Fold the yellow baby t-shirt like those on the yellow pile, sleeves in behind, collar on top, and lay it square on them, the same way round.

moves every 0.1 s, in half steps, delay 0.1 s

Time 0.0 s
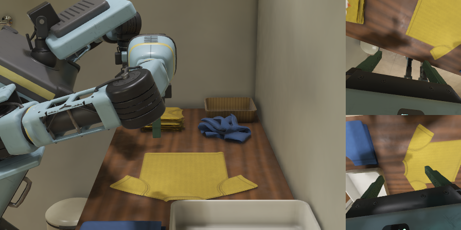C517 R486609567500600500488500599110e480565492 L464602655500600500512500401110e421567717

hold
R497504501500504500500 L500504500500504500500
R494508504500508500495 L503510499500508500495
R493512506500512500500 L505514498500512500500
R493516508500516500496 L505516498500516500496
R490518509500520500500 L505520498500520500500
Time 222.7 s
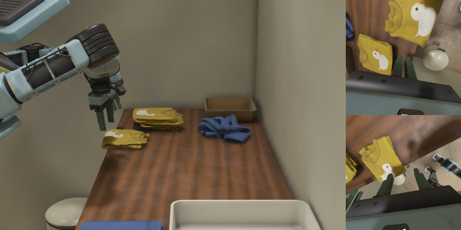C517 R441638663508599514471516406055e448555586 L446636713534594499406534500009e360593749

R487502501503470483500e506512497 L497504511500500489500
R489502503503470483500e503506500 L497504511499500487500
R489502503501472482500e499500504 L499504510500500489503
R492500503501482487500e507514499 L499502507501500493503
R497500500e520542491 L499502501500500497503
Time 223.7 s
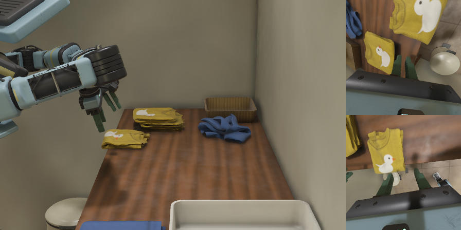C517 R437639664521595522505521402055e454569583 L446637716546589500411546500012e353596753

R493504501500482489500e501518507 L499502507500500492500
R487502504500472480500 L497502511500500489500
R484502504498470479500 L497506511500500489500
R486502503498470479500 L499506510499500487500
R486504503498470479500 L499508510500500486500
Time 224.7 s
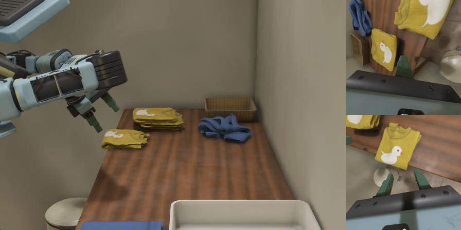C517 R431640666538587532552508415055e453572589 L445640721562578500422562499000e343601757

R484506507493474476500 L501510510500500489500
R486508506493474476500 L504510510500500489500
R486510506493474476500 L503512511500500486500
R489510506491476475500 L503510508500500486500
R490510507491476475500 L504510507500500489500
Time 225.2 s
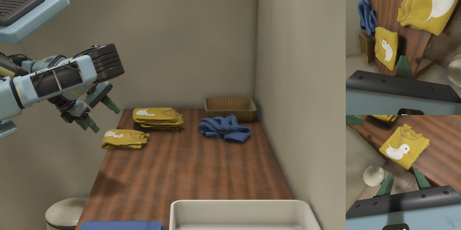C517 R427643668548579537572489431055e450569597 L446643725571570500430571500000e338606759

R492510506491476475500 L504510507500500489500
R493510504490478473500e479488538 L506510506501500487500
R494510506490478473500e476486538 L504510504500500486500
R497510506489478475500 L506508506499500487500
R497510503487480473500 L506510503500500489500
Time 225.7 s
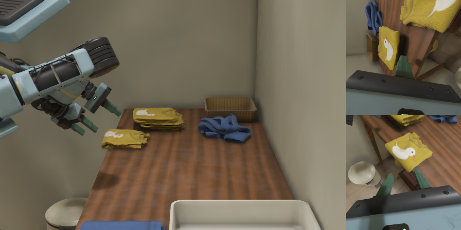C517 R425645669558570542579464450055e445566607 L447646726579561500439579500000e334610759

R497508506487480473500e482506533 L509506503501500487500
R497510506487480473500e483510531 L506508503500500486500
R499512504486482472500e475500537 L507506504499500487500
R497510503486482472500e471498538 L509506503500500492500
R496508504486482472500e473498536 L509506503
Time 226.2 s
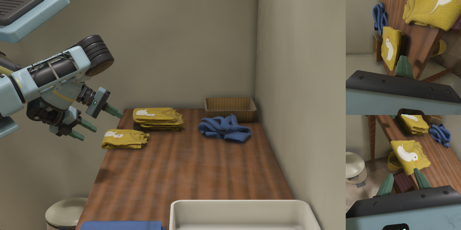C517 R424648671566560546574440471055e440566616 L449648727585552500448585500000e331615758

R499510504486484472500e468498538 L507508501
R499512504486484472500e471508536 L507510501
R500510503484486470500e487522524 L507506501
R500508503483486472500e493528518 L508502500
R499508501487490479500e493522516 L506504500
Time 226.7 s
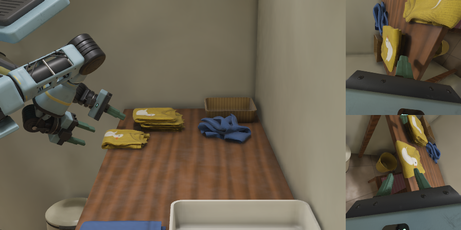C517 R424651672573548549558419492055e433568625 L451650728586550500450586500000e332616757

R499504501494496489500e497512509
L500502500
R500500500500500500500
hold
L503500500
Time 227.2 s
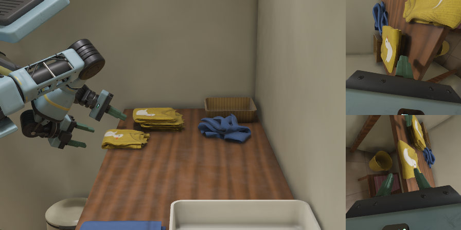C517 R424652672575543550550413500055e432572627 L452650728586551500449586500000e333617757

L507502501
L510502501
L513502501
L513502501
L511502500
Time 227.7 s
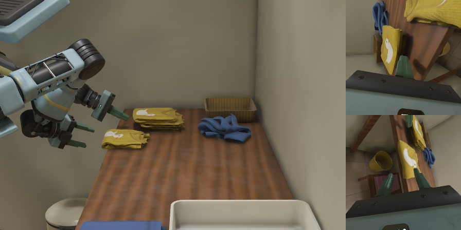C517 R424652672575543550550413500055e432572627 L454651728586551500449586500000e335617756

L510502501
L511500503
L511500503
L513500501
L511500503
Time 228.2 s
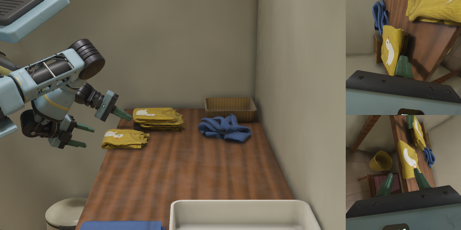C517 R424652672575543550550413500055e432572627 L457651729586551500449586500000e338617755

L511500503
L510500504
L510500504
L510500504
L510500504
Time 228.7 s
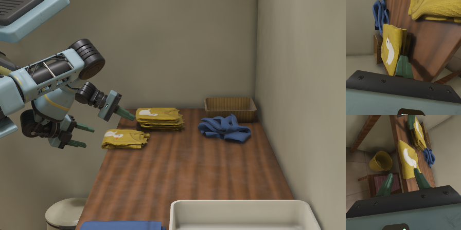C517 R424652672575543550550413500055e432572627 L460651729586551500449586500000e340617755

L511500506
L510500504
L507500504
hold
hold
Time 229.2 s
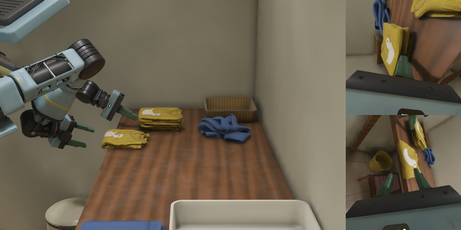C517 R424652672575543550550413500055e432572627 L463651731586551500449586500000e342616754

hold
L493498499
L484496499
R500502500 L479496499
R501502501 L475496497e479494510
R503502500 L473496496e476494510
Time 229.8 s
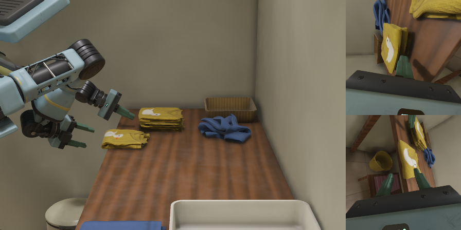C517 R424652672575543550550413500055e432572627 L459650730586551500449586500000e340616755

R503502500 L470494496500500500510e473496510
R501502501 L465496490500500500506e469500509
R503504503 L459498485500500500507e468502507
R506504503 L455496472
R506506503500500500503 L452496464500500500514
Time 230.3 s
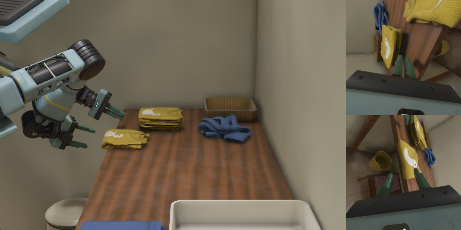C517 R425653672575543550550413500055e432572627 L450649728586550500450586500010e332615757

R507506501 L452498455
R507506501 L452498449499500499510
R509506503 L456498448
R509506503 L463500449500500500512
R509506503 L470504448
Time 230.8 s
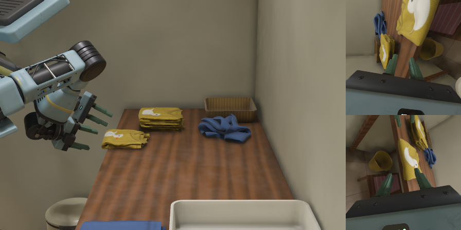C517 R427654673575543550550413500058e433573627 L437649715587550500450587500038e325619758

R509506503 L474510446500502500512
R509506503 L478516445e513522490
R510506504 L483520449500500500503
R511506503 L490520462
R513506501 L497520475
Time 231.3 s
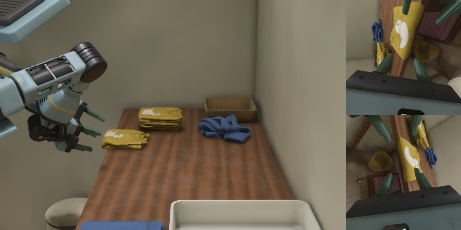C517 R429656674575543550550413500058e434574626 L431652701587550500450587500058e327625755

R516508501 L507518484
R517510503 L517516491
R520510503 L521514496
R520508503 L524512498
R518506501 L523508500
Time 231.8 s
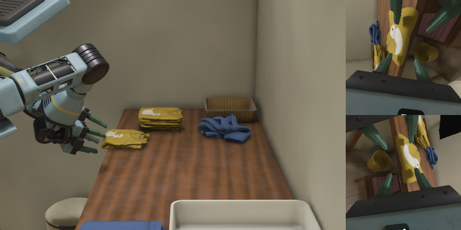C517 R434658674575543550550413500058e435575625 L434657698587550500450587500058e331629752

R518504501 L521506498
R518504501 L520504500
R517504500 L520502500
R517502500 L518500501
R514502500e500494497 L516500501
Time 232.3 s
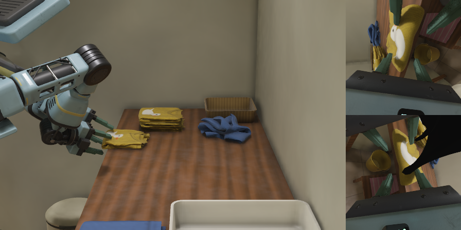C517 R439660674575543550550413500058e437575623 L440658698587550500450587500058e335631750

R508500500 L510500501e507496499
hold
hold
R500504500 L499506499
hold
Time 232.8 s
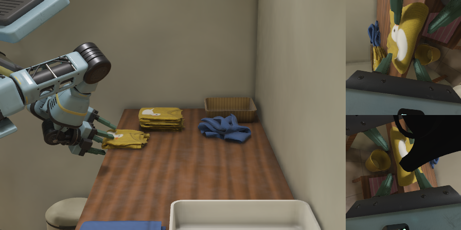C517 R440660674575543550550413500058e437574622 L441658698587550500450587500058e336630750

hold
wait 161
R500500500500500500496 L500498500500500500496
R501498499500500500490 L503496500500500500490
R503494500 L503492500
R503492500500500500493 L503492500500500500493
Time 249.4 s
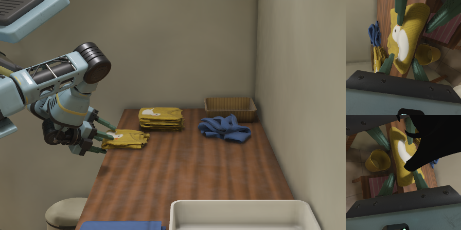C517 R440659674575543550550413500048e437574622 L442658698587550500450587500048e337630750

R503490500 L503490500
R503490500500500500492 L501490501500500500494
R500492500 L500490500
R501492499500500500500 L500492500
hold
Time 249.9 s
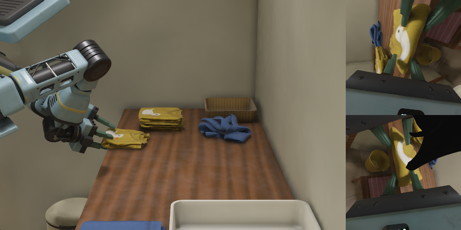C517 R441657675575543550550413500033e438572621 L442655698587550500450587500035e337629750

R500500500
hold
R499500501500500500495 L500500500500500500494
hold
hold
hold
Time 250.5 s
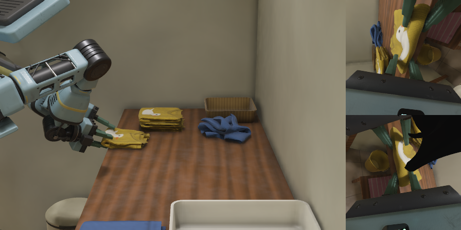C517 R441657675575543550550413500028e438571621 L442655698587550500450587500029e338629750

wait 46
R499502499500500500492 L497500500500500500490
R497504500 L497504500500500500490
R497506500500500500493 L496506499500500500490
R497506500 L496508499
R496506499500500500493 L496506501500500500494
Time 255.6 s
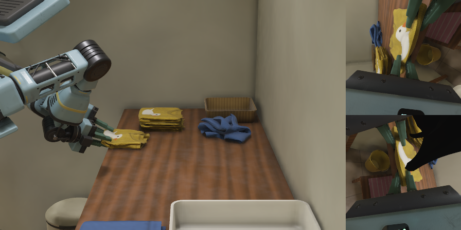C517 R440657675575543550550413500014e438572621 L441655698587550500450587500013e337629750

R494506500500500500493 L496506501500500500494
R497506500 L497504500
hold
hold
hold
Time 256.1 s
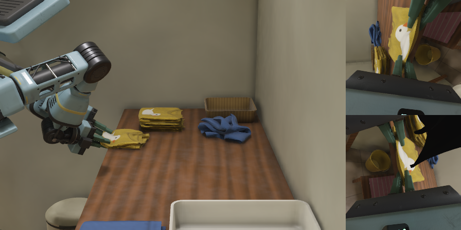C517 R440659674575543550550413500008e437573622 L441657698587550500450587500008e336630750

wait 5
R500494500 L500494500
R500486500 L500486500
R500480500 L500480500
R501480499 L503478500
R503478500 L503478500
R503476500 L503476500
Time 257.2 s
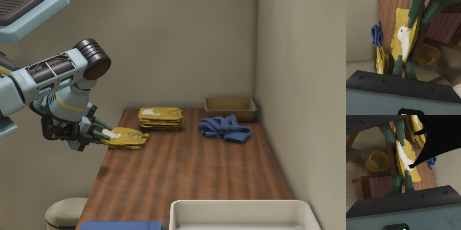C517 R440655674575543550550413500008e438570621 L441653698587550500450587500008e337628751

R503472500 L504474501
R504470501 L506470500
R507470501 L506468500
R508468500e498466484 L508466500
R514464500 L514466500
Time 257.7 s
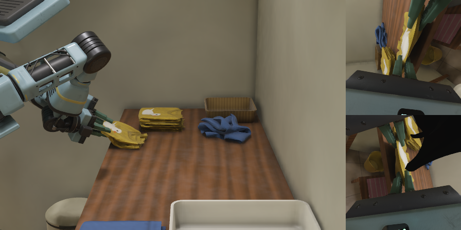C517 R441647675575543550550413500008e438564617 L442645698587550500450587500008e339624752

R520460500 L518462501
R523458500e514474460 L524460501
R525458500e524488450 L528458500e528472500
R528458500e529496448 L528460500
R531458500e529498445 L528458503
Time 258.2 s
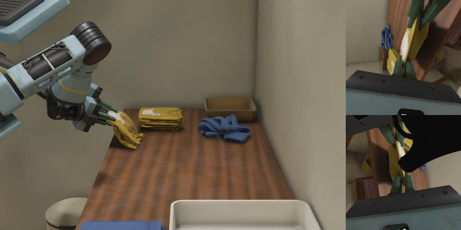C517 R446637675575543550550414500008e441557608 L447635698587550500450587500008e346619752

R530460501e527502448 L530460501
R531460503e521502453 L533460501
R535458501e514496457 L535458501
R537458503e514494455 L537460503
R537460503e515504456 L538462504
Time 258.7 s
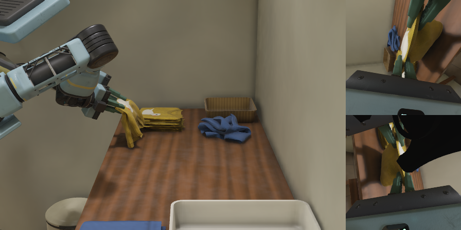C517 R455626675575543550550413500008e447556595 L456624698587550500450587500008e353612750

R538462504 L538462507
R540462508 L540460508
R540460514 L541460512
R543462517 L543464517
R543470520e506506489 L544470521
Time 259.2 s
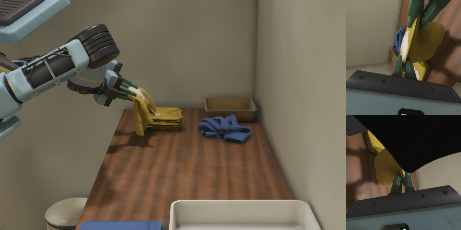C517 R466615677575543550550413500008e448555586 L467613700586550499450586500008e361605747

R544480524e511520494 L544480524501500499500
R544490527e509520503 L544488529
R543492534 L544496535
R541494541 L544496541
R541494546 L544494546
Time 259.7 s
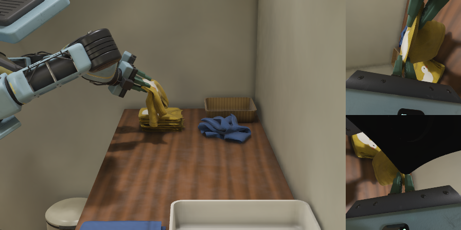C517 R478610683575543550550413500008e450558586 L479608707587550500450587500008e366601743

R541498549 L543496551
R538498552e492510540 L538498552
R534496551e489508542 L536498549
R530496546e490512538 L531498548
R526500542e490514535 L529498542500498500500
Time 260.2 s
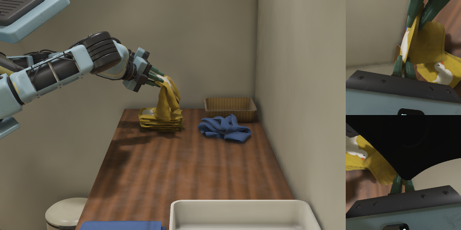C517 R489609696575543550550413500008e448561596 L490607720587550499450587500008e370598740

R523500539 L526500539
R521502535 L521500535
R519502532 L519502532
R516502530 L519504532
R514504528 L517506528
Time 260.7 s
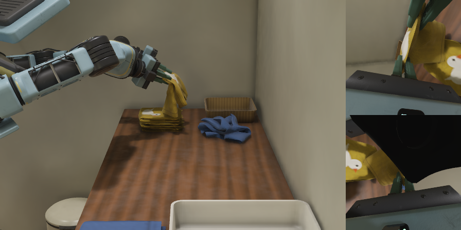C517 R496609707575543550550413500008e446566606 L497607730586550500450586499008e374597737

R513504527 L516506527
R511506525 L513504527501498499500
R511506523 L510506524
R507508521 L509506523
R507508518 L509508523
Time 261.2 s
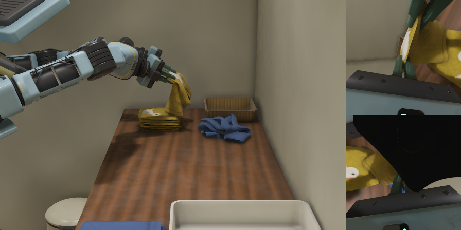C517 R500611714575543550550413500008e443570613 L500609737587550500450587500008e377596733

R506506517 L507506518
R504504516 L506504517
R501504510 L503502511
hold
hold
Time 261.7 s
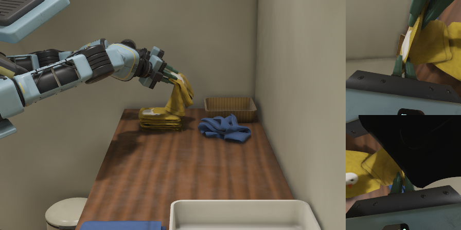C517 R501613718575543550550413500008e441574618 L502610742587550500450587500008e379596731

hold
hold
hold
hold
hold
